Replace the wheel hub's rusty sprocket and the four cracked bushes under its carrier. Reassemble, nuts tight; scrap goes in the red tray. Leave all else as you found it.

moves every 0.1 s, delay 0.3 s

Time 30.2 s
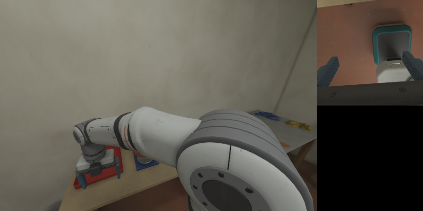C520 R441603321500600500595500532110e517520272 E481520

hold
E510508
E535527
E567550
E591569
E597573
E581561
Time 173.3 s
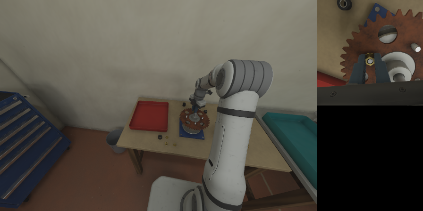C541 R563637389500600500553500415014e549529312 E510542

R500500499500439499500
R500500499500439499500
R500500499500439499500
R500500499500439499500
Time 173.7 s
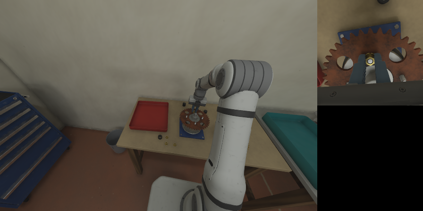C541 R563637390500600500599500488014e549529312 E510542

R500500499499439499500
R500500499500440499500
R500500499500440499500
R501500499500439499500
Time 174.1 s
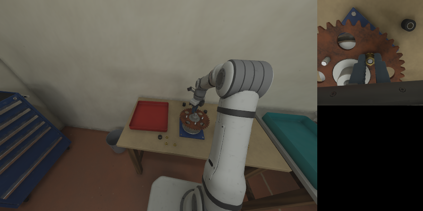C541 R563637389500600500571500570014e549528312 E510542

R501500499500439499500
R501500500500439499500
R501500500500439499500
R500500500500440499500
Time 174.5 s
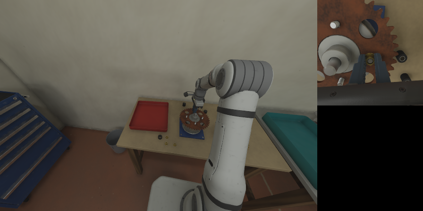C541 R563637389500600500501500600014e549528312 E510542

R500500500500444499500
R500500500500464500500
R500500500500486500500
hold
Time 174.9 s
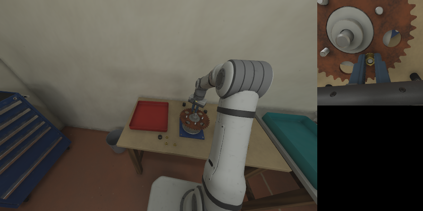C541 R563637389500600500416500555014e549529312 E510542

hold
R500500500500501500510
hold
R500500500500503500500
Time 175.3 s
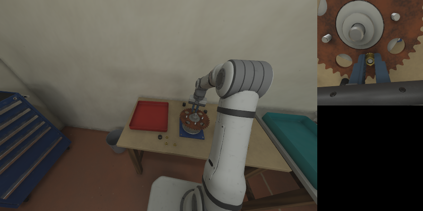C541 R563637389500600500406500535014e549529312 E510542

R500500500500507500500
R500500500500518500500
R500500500500530500500
R500500500500544500500
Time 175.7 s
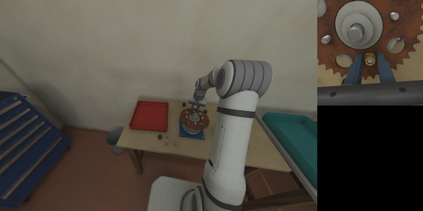C541 R563637389500600500408500538024e549529312 E510542

R500500499500555500500
R500500499500560500500
R500499500500560500500
R500499500500560500500
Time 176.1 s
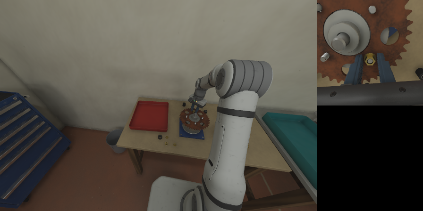C541 R563637390500600500439500579024e549529312 E510542

R500500500500561500500
R500500500500561500500
R500500500500560500500
R500500500500560500500
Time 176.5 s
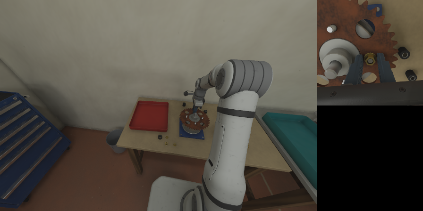C541 R563637389500600500512500599024e549529312 E510542

R500500500500561500500
R500500500501561500500
R500500500501561500500
R500499499500561501500
